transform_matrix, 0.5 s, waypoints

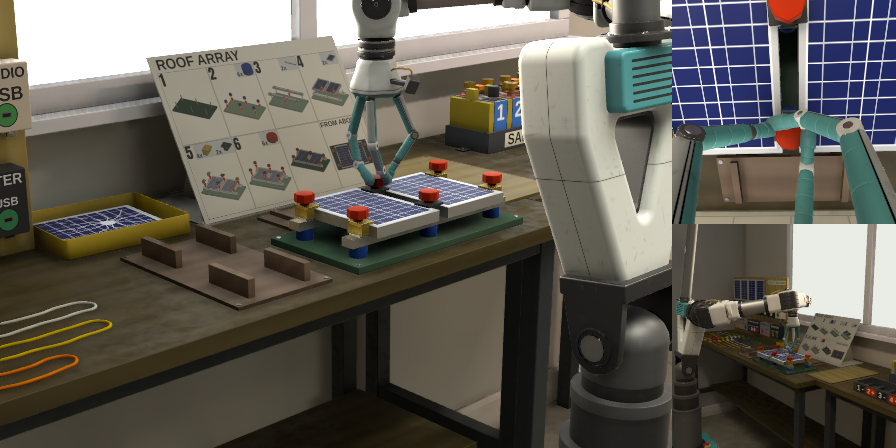R 589 -160 64, 0 -2 -100, 52 85 -1, 26, tips 0 -12 196, 5 -17 191, 23 15 187. Base. Camera -685 1087 525, 71 -64 -29, -67 -74 0
matrix: -0.852 0.523 0.000 0.589 0.523 0.852 -0.017 -0.160 -0.009 -0.014 -1.000 0.064; gripper: 0.026; thumb: 0.000 -0.012 0.196; index: 0.005 -0.017 0.191; middle: 0.023 0.015 0.187
base: 0.000 0.000 0.000

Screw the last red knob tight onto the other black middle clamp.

matrix: -0.859 0.513 0.002 0.587 0.513 0.859 -0.002 -0.153 -0.003 0.000 -1.000 0.072; gripper: 0.039; thumb: 0.000 -0.028 0.199; index: 0.026 0.010 0.199; middle: -0.022 0.018 0.199
base: 0.000 0.000 0.001
